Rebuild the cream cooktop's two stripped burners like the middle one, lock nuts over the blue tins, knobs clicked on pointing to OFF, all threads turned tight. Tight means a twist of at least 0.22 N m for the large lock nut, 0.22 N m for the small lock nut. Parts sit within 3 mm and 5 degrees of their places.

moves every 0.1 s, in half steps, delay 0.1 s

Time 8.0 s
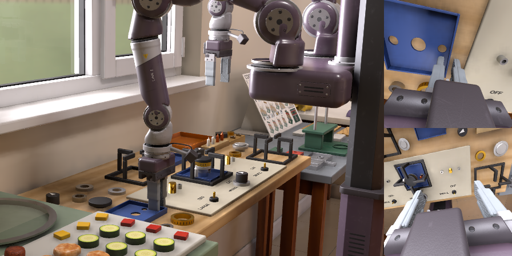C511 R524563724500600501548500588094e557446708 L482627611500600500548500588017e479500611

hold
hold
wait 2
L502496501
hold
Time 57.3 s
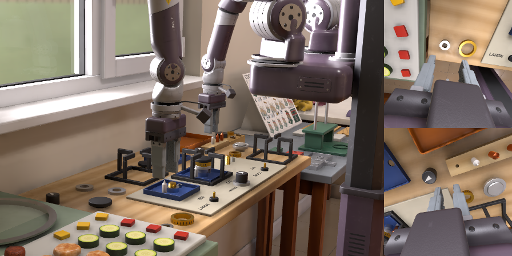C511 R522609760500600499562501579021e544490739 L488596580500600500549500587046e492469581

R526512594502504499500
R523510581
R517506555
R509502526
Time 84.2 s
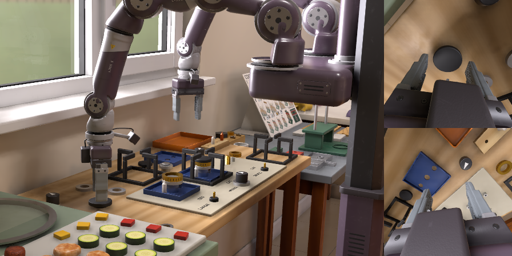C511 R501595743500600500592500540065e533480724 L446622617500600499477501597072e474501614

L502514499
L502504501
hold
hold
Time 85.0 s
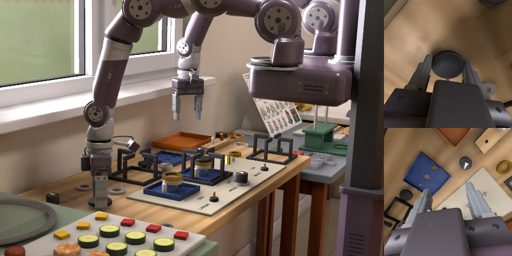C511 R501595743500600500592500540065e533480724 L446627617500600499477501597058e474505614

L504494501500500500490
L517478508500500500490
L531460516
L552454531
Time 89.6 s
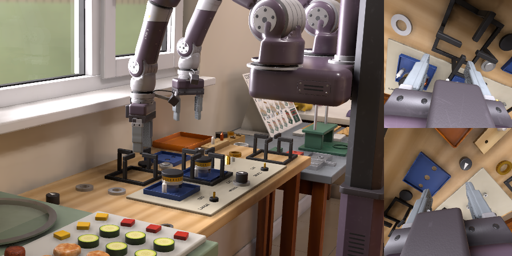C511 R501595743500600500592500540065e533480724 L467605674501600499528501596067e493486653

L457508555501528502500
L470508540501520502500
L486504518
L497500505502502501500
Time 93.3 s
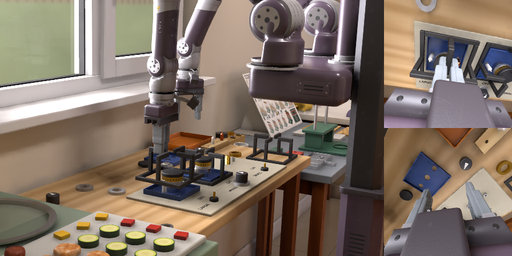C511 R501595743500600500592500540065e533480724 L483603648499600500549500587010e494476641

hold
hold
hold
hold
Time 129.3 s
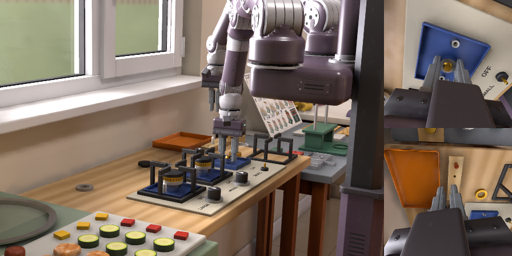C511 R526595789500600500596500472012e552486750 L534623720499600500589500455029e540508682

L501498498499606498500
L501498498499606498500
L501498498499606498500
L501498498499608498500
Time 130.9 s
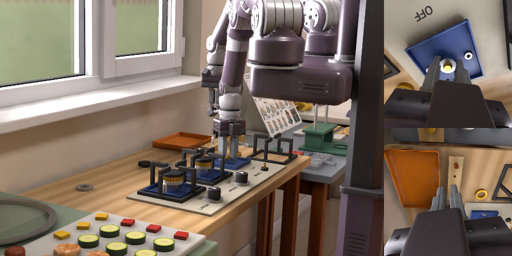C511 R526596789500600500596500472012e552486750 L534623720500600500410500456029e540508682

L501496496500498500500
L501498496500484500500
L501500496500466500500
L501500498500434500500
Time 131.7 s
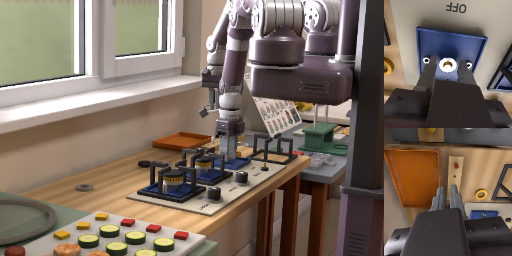C511 R526596789500600500596500472012e552486750 L534623720500600500456500410041e540507682

L501498498500392500500
L501498498500394500500
L501498496499394502500
L499498496499392502500
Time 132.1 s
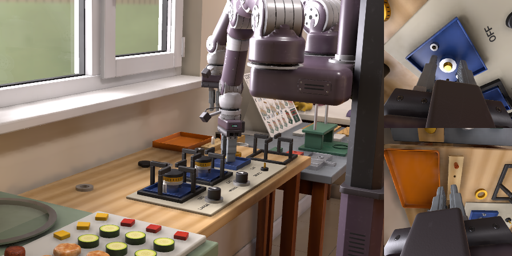C511 R526596789500600500596500472012e552486750 L534623720500600500534500406041e540507681

L501498498500392500500
L501498498500392500500
L501498498501394502500
L501498498501394502500
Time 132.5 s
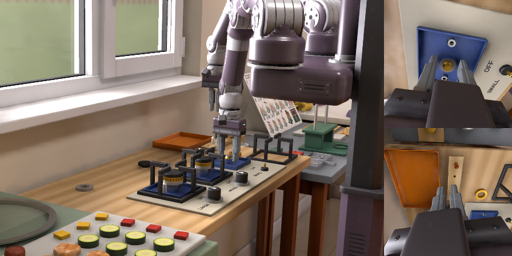C511 R526596789500600500596500472012e552486750 L534623720500600500592500460041e540507682

L501498498500394500500
L499498498500392500500
L499498496501392502500
L501498496501392502500
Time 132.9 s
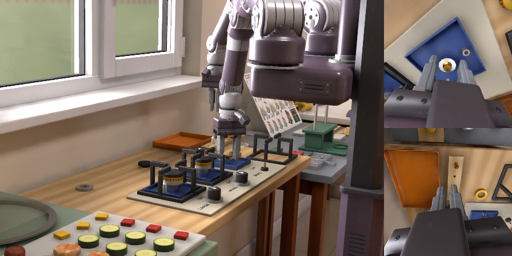C511 R526595789500600500596500472012e552486750 L534623720500600500593500538041e540507682

L501498498500394500500
L501498498500394500500
L501498498501392502500
L501498498501392502500
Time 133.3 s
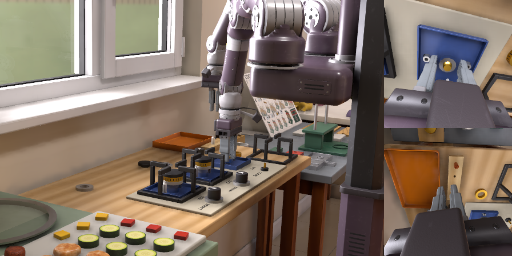C511 R526595789500600500596500472012e552486750 L534623720500600499537500593041e540507681

L501498498501394502500
L499498498501394502500
L499498498502392501500
L501498498502392499500
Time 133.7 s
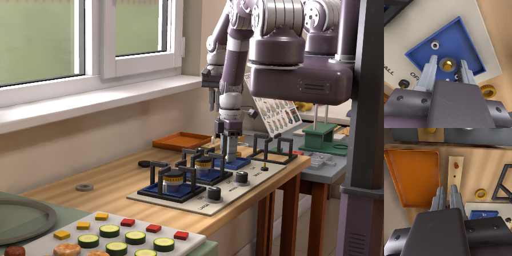C511 R526595789500600500596500472012e552486750 L534623720500600499459500591041e540507682

L501498496500398500500
L499498498501422502500
L501498498501450502500
L501498498500476500500
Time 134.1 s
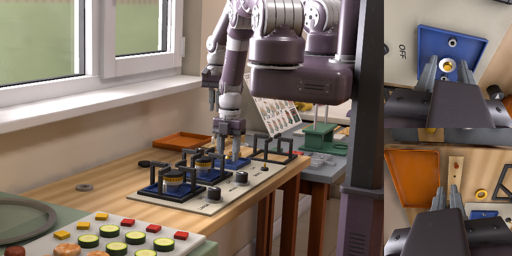C511 R526596789500600500596500472012e552486750 L534623720500600500409500542041e540507681

hold
hold
hold
L501498498500500500460
hold
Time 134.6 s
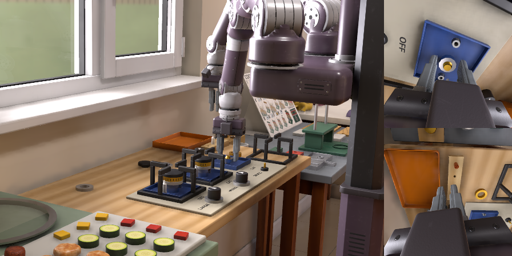C511 R526596789500600500596500472012e552486750 L534623720500600500405500532041e540507681

hold
hold
L501498498500510500500
L501498498500524500500
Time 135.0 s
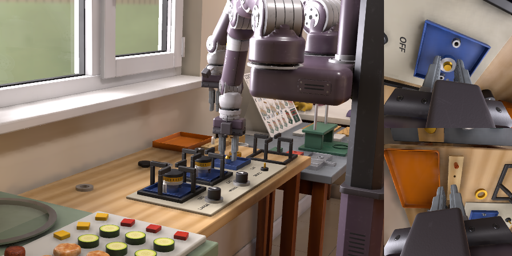C511 R526595789500600500596500472012e552486750 L534623720500600500405500532029e540507681

L501498498502550499500
L501498498502580499500
L501498498500600500500
L501498498499606498500
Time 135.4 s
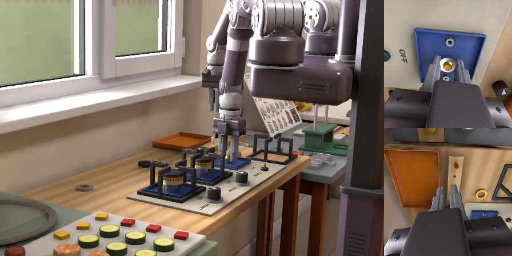C511 R526596789500600500596500472012e552486750 L534623720500600500423500564029e540507681

L501498498499606498500
L501498498499608498500
L499498498499608498500
L499498498499608498500
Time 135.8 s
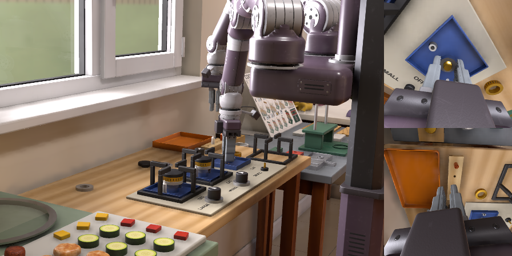C511 R526595789500600500596500472012e552486750 L534623720499600500492500600029e540507681

L499498498499606498500
L499498498499606498500
L501498498499608498500
L501498498500608500500
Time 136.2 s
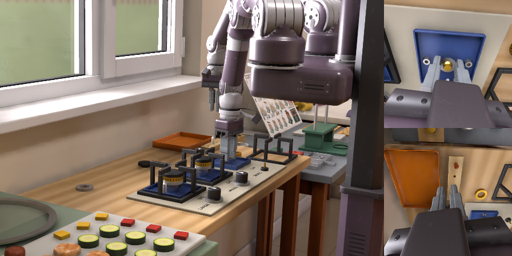C511 R526595789500600500596500472012e552486750 L534623720500600500566500575029e540507681

L501496498500608500500
L501496498499608498500
L501496498499608498500
L501496498500606500500
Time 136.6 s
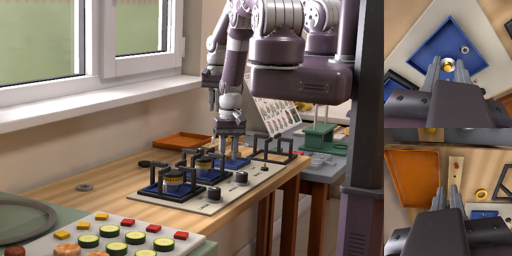C511 R526596789500600500596500472012e552486750 L534623720500600500600500504029e540507681

L501496498499606498500
L501496498499608498500
L501496498499608498500
L501496498499608498500
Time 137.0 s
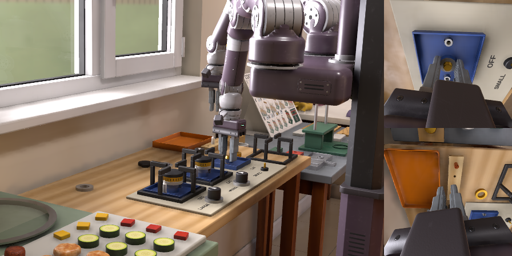C511 R526595789500600500596500472012e552486750 L534623720500600500573500431029e540507681

L501496498499608498500
L501496498499606498500
L501496498499606498500
L501496498499608498500
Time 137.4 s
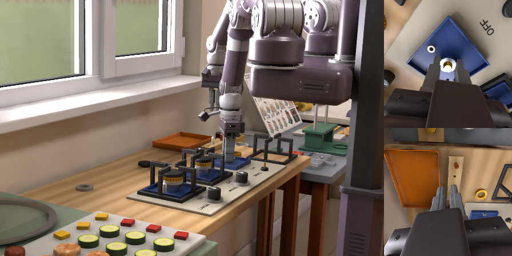C511 R526596789500600500596500472012e552486750 L534623720499600500501500400029e540507681

L501496498499608498500
L501496498499608498500
L501496498500592500500
L501496498500564500500
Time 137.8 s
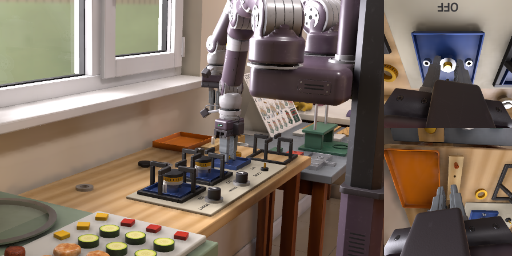C511 R526596789500600500596500472012e552486750 L534623720500600500429500430029e540507681

L501496498500536500500
hold
hold
hold
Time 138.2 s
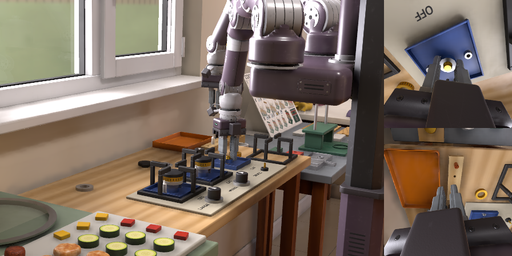C511 R526596789500600500596500472012e552486750 L534623720500600500410500455029e540507681

hold
hold
L501494498
hold
hold
L501492498500500500512
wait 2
L501500496
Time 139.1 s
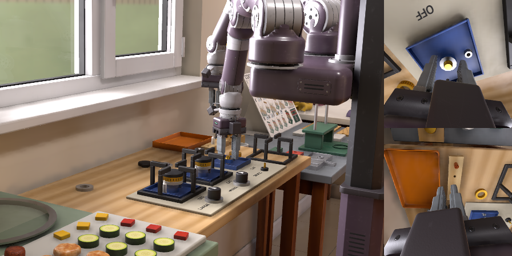C511 R526595789500600500596500472012e552486750 L534622720500600501410500455041e540507681

L501500496500492500500
L501500498500478500500
L501498498500452500500
L501498498500420500500
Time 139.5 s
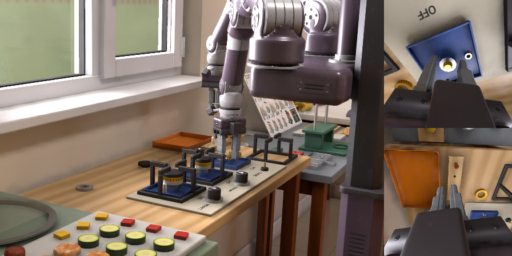C511 R526596789500600500596500472012e552486750 L534622720500600500414500449041e540507681

L501498496500398500500
L499498496500392500500
L499498498501392502500
L501498498499394502500
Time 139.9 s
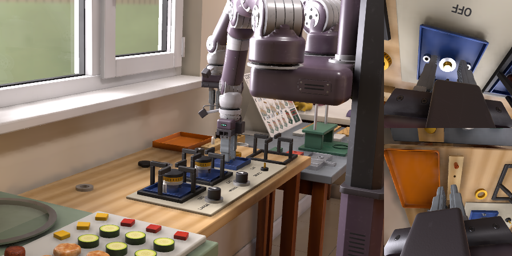C511 R526595789500600500596500472012e552486750 L534622720500600500466500406041e540507681

L501498498500394500500
L501498498500392500500
L501498498500392500500
L501498498501394502500
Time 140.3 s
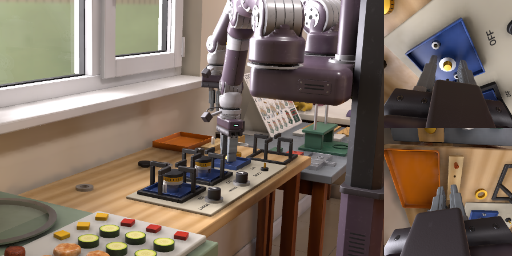C511 R526596789500600500596500472012e552486750 L534622720500600500544500410041e540507681

L499498498501394502500
L501498498500392500500
L501498498500392500500
L501498496500394500500
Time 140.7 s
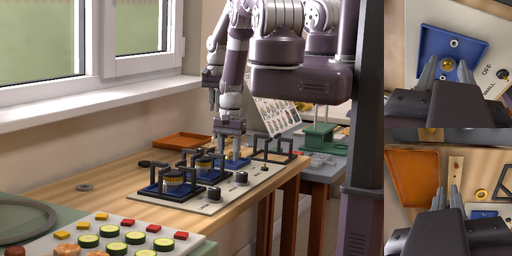C511 R526596789500600500596500472012e552486750 L534622720500600500595500469041e540507681

L499498496500394500500
L499498498501392502500
L501498498501392502500
L501498498500392500500
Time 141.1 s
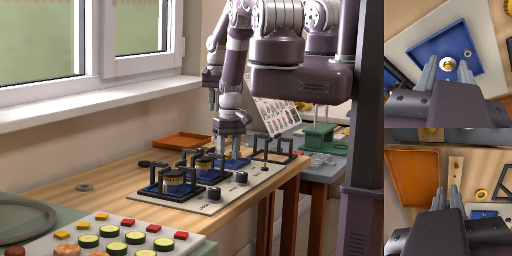C511 R526596789500600500596500472012e552486750 L534622720500600500588500547041e540507681

L501498498500394500500
L501498498500394500500
L501498498501392502500
L499498498501392502500
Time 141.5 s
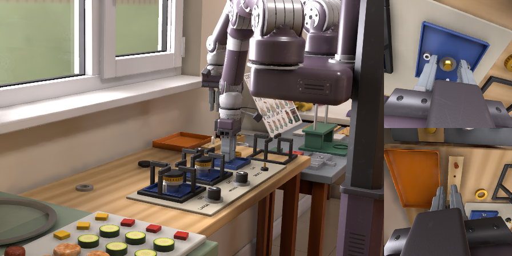C511 R526596789500600500596500472012e552486750 L534622720500600500528500596041e540507681

L501498498501394502500
L501498498500394500500
L501498498500392500500
L499498498501392502500
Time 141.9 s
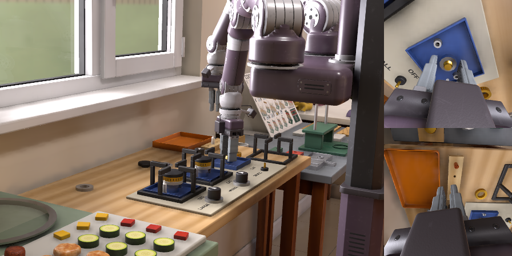C511 R526595789500600500596500472012e552486750 L534622720500600499450500587041e540507681

L499498498501408502500
L501498498501436502500
L501498498500464500500
L501498498502486499500
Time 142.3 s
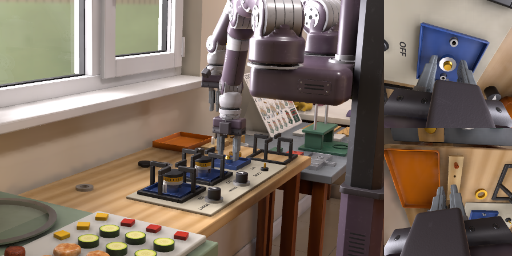C511 R526596789500600500596500472012e552486750 L534622720500600499407500538041e540507681

hold
hold
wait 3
L501500496
hold
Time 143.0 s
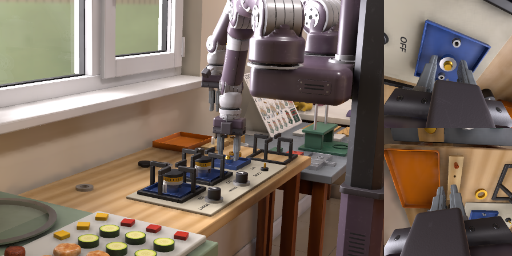C511 R526596789500600500596500472012e552486750 L534622720500600500405500532041e540507681

hold
hold
L499498498500500500460
hold
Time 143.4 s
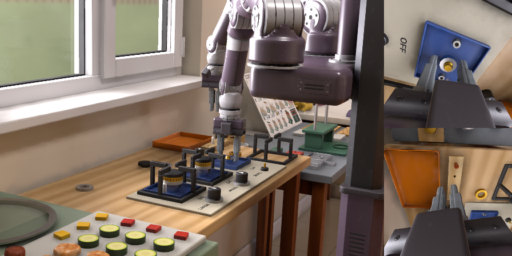C511 R526595789500600500596500472012e552486750 L534623720500600500405500532039e540507681

L501498498
hold
L501498498500508500500
L501498498500524500500
L501498498500550500500
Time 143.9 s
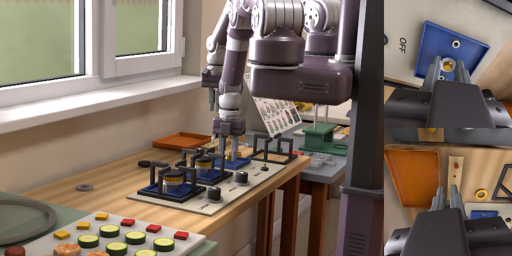C511 R526596789500600500596500472012e552486750 L534623720500600500406500534029e540507681

L501498498500580500500
L501498498500600500500
L501498498500606500500
L501498498499608498500
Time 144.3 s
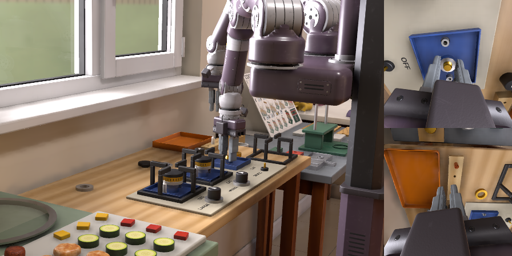C511 R526596789500600500596500472012e552486750 L534623720500600500437500578029e540507681

L503498497499608498500
L503498497499608498500
L503498497499608498500
L503498497499608498500
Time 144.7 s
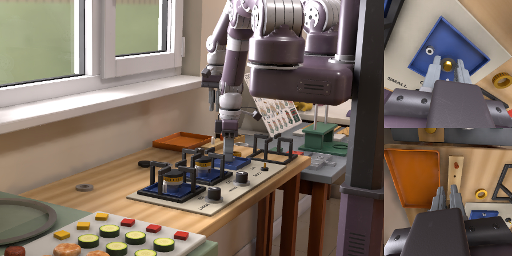C511 R526596789500600500596500472012e552486750 L534623720499600500512500599029e540507681

L503498497499606498500
L503498495498606499500
L503496495498608499500
L503496495498608499500
